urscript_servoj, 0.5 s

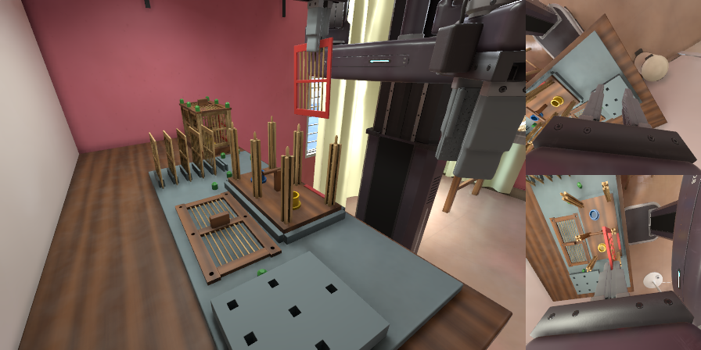R joints -45 -2 28 111 -4 45 -42, 280 14 1163, 2 -6 -100, -100 -1 -2, 3. L joints 26 27 16 115 0 21 -71, 366 340 1045, 1 0 -100, 71 71 0, 34. Torso joints 851. Base. Camera 650 434 1137, -45 -79 -43, -86 51 -3
servoj([-0.7833, -0.0419, 0.4929, 1.9419, -0.0735, 0.7781, -0.7396]) # right
rq_move(247) # right
servoj([0.4590, 0.4732, 0.2806, 2.0077, 0.0029, 0.3741, -1.2458]) # left
rq_move(161) # left
set_torso([0.851])
set_base([0.000, 0.000, 0.0000])

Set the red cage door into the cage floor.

servoj([-0.8206, -0.0049, 0.5038, 1.9171, -0.0537, 0.7543, -0.7156]) # right
rq_move(254) # right
servoj([0.4599, 0.4746, 0.2805, 2.0061, 0.0051, 0.3744, -1.2487]) # left
set_base([0.000, 0.000, 0.0001])
